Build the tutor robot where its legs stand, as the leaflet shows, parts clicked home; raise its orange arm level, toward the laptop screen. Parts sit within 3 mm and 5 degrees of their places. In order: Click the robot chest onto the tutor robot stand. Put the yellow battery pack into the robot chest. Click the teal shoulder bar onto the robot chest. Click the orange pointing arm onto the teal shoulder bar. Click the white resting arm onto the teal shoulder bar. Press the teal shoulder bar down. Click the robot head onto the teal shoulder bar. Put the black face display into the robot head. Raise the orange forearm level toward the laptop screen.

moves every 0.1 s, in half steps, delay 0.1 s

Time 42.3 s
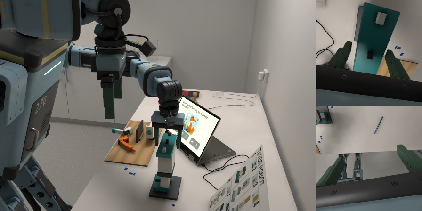C522 R477566410500600499498499400110e407514378 L512638491500600500402500518070e471578556

L494448511498510500500
L483440527498524498500
L468450551497540495500
L456470571495552493500e492480606
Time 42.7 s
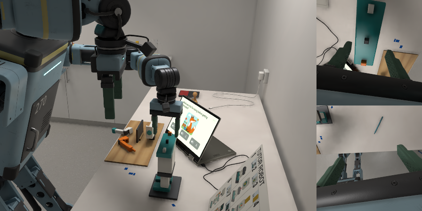C522 R477567410500600499498499400110e407514378 L509626495502600498405503531070e471573561

L450490582493560493500e482490617
L447504586496562491500
L446522583498560491500
L446534581498560491500
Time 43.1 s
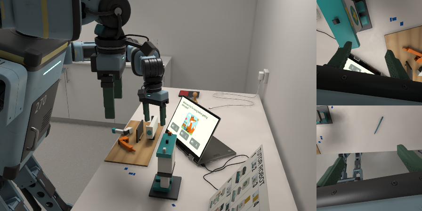C522 R477567410500600499498499400110e407514378 L497626515508599492432511573070e465572591

L448542580498560489500
L450548580500560490503
L450548580500560488500e440516588
L448546580500560488503e433510587
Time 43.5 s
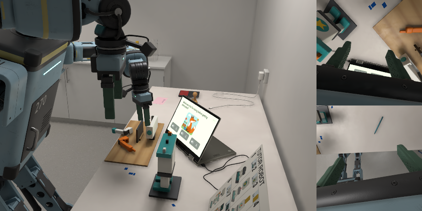C522 R477567410500600499498499400110e407514378 L486636533512598487473516595073e454577612

L448548580501560486500
L448548580503558486503
L448546580503558484500
L450546580503558484500
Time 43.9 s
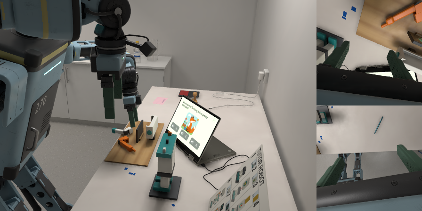C522 R477566410500600499498499400110e407514378 L476645548515597482513516598079e441579626

L450548580505558485500
L448548580505558483500
L451544578506556481500
L454544573505554483500
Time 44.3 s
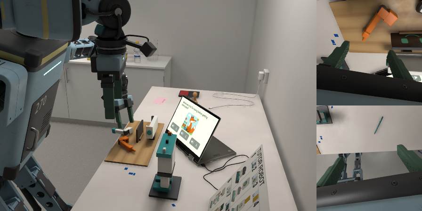C522 R477567410500600499498499400110e407514378 L465655565519595477555509583079e419579639

L463546556505542487500
L474548540502528490500
L486542522501516496500
L494530509
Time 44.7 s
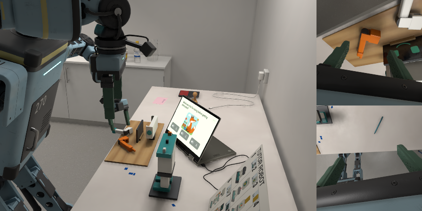C522 R477567410500600499498499400110e407514378 L458665576522594474576501565079e403578643

L500516500
hold
L500500500
hold
L500502500500500498500
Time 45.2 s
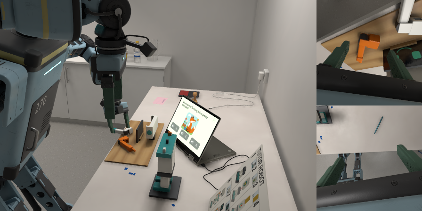C522 R477567410500600499498499400110e407514378 L458668576521594474577501564079e404579643

L505518493
L509536487
L513548484498500500500e541520487
L511552484e541522485
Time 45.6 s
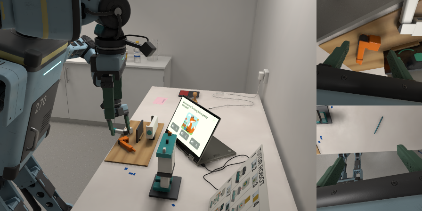C522 R477567410500600499498499400110e407514378 L459673574522594473577500564079e409582642

L511542486e535520486
L506530491
L503516494
L500506498500500500460
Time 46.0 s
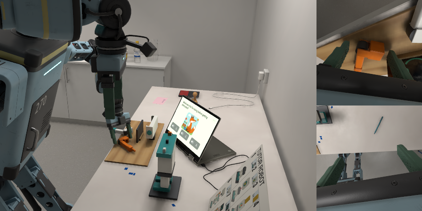C522 R477567410500600499498499400110e407514378 L461681572522594473577500564079e415586639

L500500500500500500460
L500498500500500500460
L500498500500500500460
L500500500500500500490
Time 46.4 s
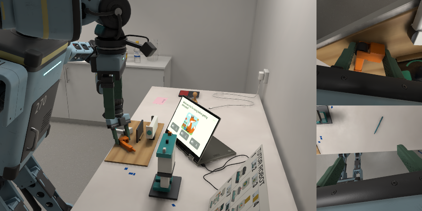C522 R477567410500600499498499400110e407514378 L461682572522594473577500564053e415586639

L500500500500500500490
L500496500500500500490
L500480500
L502460498500500498500
L507440495503506494500
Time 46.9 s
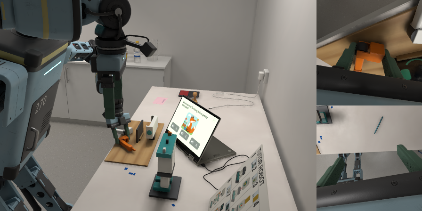C522 R477567410500600499498499400110e407514378 L461679572522594473577500564053e413584640

L512426488506514489500
L525434476512528480500
L537450466516540470500
L544460460519546465500
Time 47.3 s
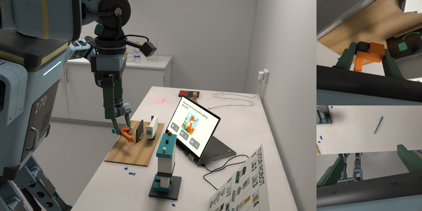C522 R476567410500600499498499400110e407514378 L465665568529592475585487551053e413581641

L544462460521548463500
L540464459521548463500e538500485
L540464459521548465500
L543462457523546466500
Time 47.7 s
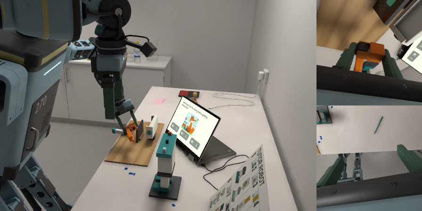C522 R477567410500600499498499400110e407514378 L474657559545586476589457514053e421581638

L542462459527544464500
L542462459531540465500
L540462461533538466500
L540462461535538466500
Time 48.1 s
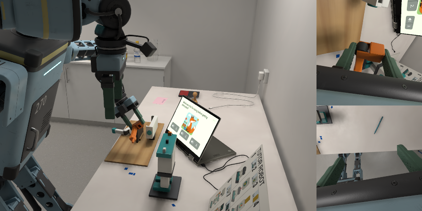C522 R477567410500600499498499400110e407514378 L482649552557578477576438480053e428582634

L540462459537538466500
L540462459537536464500e551486465
L540462459535536464500
L540462459539534467500
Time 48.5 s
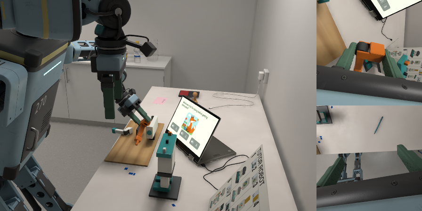C522 R477567410500600499498499400110e407514378 L491641543571568479547433443053e439580626

L540462461543530467500
L540460461545526468500
L538460460547524468500
L538460460549524469500e550466438
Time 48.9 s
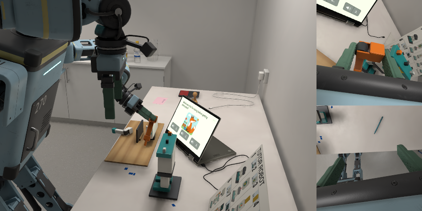C522 R477567410500600499498499400110e407514378 L501631533582553481512451413053e453575614

L538462458549522469500
L540464453547522468500
L543470447544520472500
L539490442532514480500
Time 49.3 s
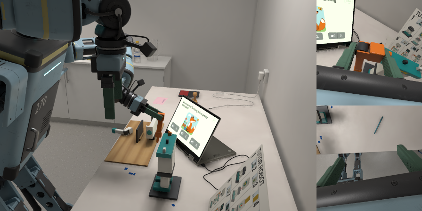C522 R477567410500600499498499400110e407514378 L508624525590541483490482402053e460569603

L532504441519510487500
L521512455
L513510472502502498500
L507506487
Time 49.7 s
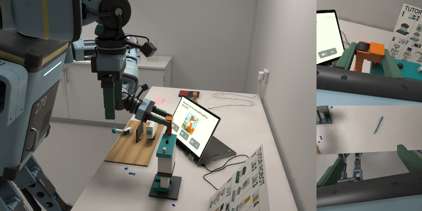C522 R477567410500600499498499400110e407514378 L516624513593534483481500402053e466569590

hold
hold
hold
L500502500
L499506496
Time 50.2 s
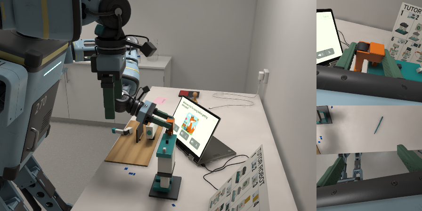C522 R477567410500600499498499400110e407514378 L517625512593534482481500402053e467570588

L499508494e502500488
L499508494
L499508494
L499514496
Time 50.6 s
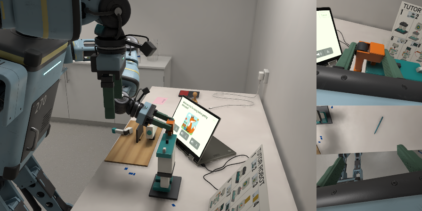C522 R477567410500600499498499400110e407514378 L516627510592534482481500402053e467571586

L501510496
L501510496
L500510498
L498510500
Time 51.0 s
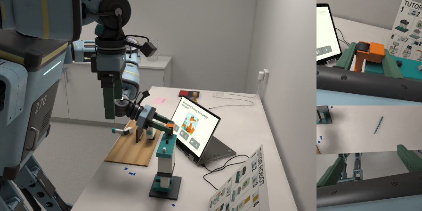C522 R477567410500600499498499400110e407514378 L517629510593534482481500402053e468573585

L498510500
L500512500
L500512500500500500500
L498510500
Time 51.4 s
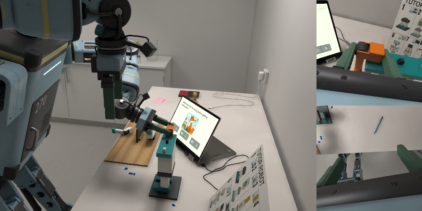C522 R477567410500600499498499400110e407514378 L517632509593534482481500402053e468574585

L498510500
L498512500
L498514500
L498520500
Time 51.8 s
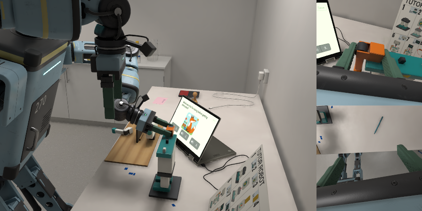C522 R476566410500600499498499400110e407514378 L517632509593532483482500402053e468576584

L498524500
L498528500
L498532500
hold
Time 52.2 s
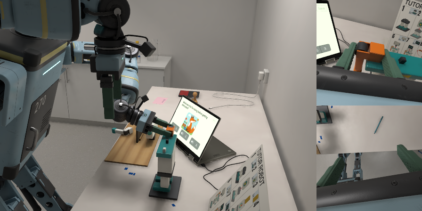C522 R476567410500600499498499400110e407514378 L517632509594530483482500402053e468576584

hold
L498524500
L498518500
L498516500
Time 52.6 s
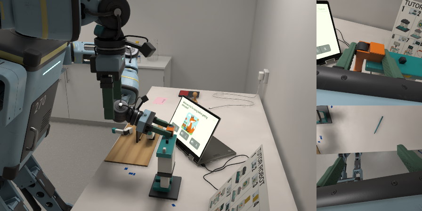C522 R476567410500600499498499400110e407514378 L517633509594530483482500402053e468577584

L498516500501502506510
L498510500501500506508
L500500500501500506512
hold
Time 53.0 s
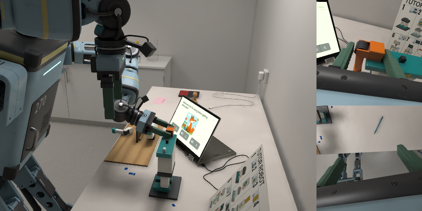C522 R477567410500600499498499400110e407514378 L516633509593532483482500402061e468576585

hold
hold
L498496500
L492482500
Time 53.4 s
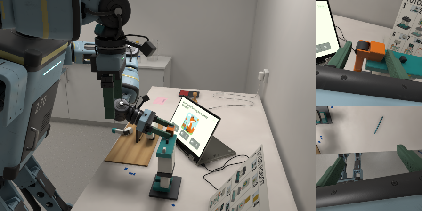C522 R477566410500600499498499400110e407514378 L516633509593533483481500402070e468576585

L483464505e498470510
L469450514504502509500e494450521
L456448526509502518500e487436536
L446468547518504534500
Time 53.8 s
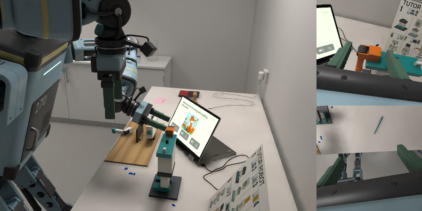C522 R477567410500600499498499400110e407514378 L511624512591538483481502402070e467569587

L441492564525506550503
L437506574530508559500
L437508574530510559506
L435508573525512560500
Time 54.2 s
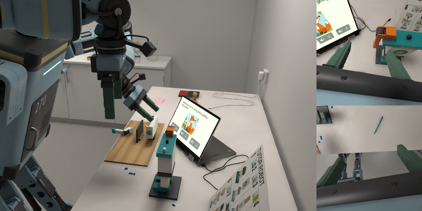C522 R477567410500600499498499400110e407514378 L496622528567574490472513405077e457550602

L433508575523514561503
L433504575523516561500
L433504577521516561500
L434506581517514560500
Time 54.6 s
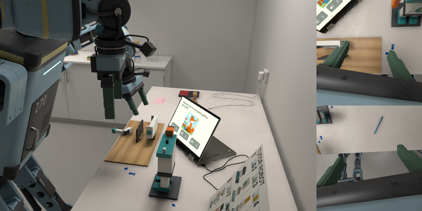C522 R477567410500600499498499400110e407514378 L482624544528596499456512411080e447542613

L434514589515514560500e469526547
L443530597511512549500e465554556
L454546605509510536500e457572563
L470560606506506522500e447572563
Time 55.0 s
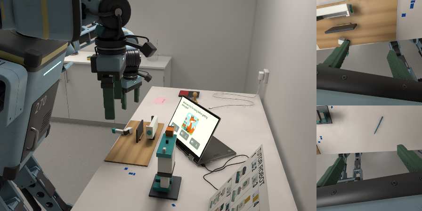C522 R477567410500600499498499400110e407514378 L470628561495600506446502416080e441548621

L481568600e441568556
L486574597
L488574593502500500500
L489582581e452548528
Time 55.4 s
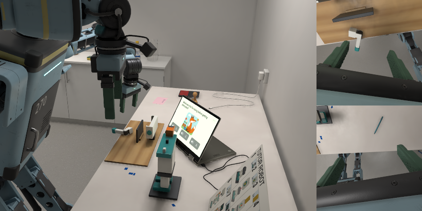C522 R477567410500600499498499400110e407515378 L466643583489599507444500417080e428562634

L492588566
L493584546
L497572524
L498554510
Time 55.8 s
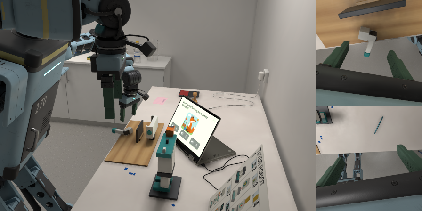C522 R477567410500600499498499400110e407514378 L465663595489599508444500417080e422572638

L500534502
L500516500
hold
hold
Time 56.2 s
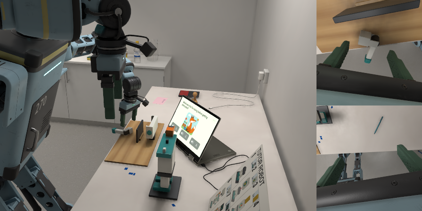C522 R477567410500600499498499400110e407514378 L465667596489599508444500417080e423574637

L500500500
L500502500500500498500
L500504500495502493500
L498510502490504488500
L495526503488502486500
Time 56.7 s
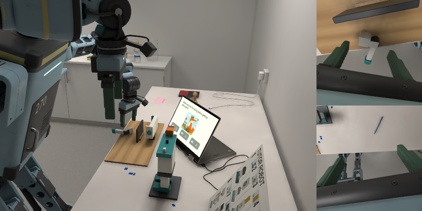C522 R477567410500600499498499400110e407514378 L465668596493600505443500418080e422574638

L493542505490502488500
L493548505495502493500
L498546502
L500536500
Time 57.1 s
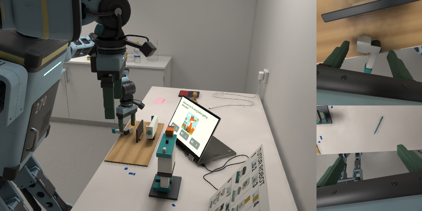C522 R477567410500600499498499400110e407514378 L464678596500600500442500418080e419577639

L500526500
L498514500
L500504500500500500460
L500500500500500500460
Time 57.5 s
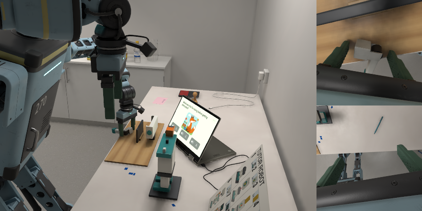C522 R477567410500600499498499400110e407514378 L464682596500600500442500418080e421579638

L500500500500500500460
L500500500500500500460
L500500500500500500490
L500500500500500500490
L500496500500500500490
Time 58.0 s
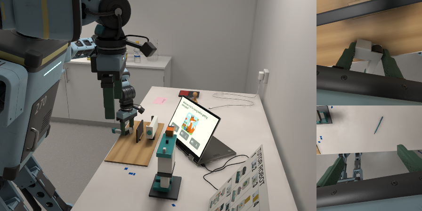C522 R477567410500600499498499400110e407514378 L464682596500600500442500418053e421579638

L500480500
L502460498
L506440491499498496500
L510426478497496493500
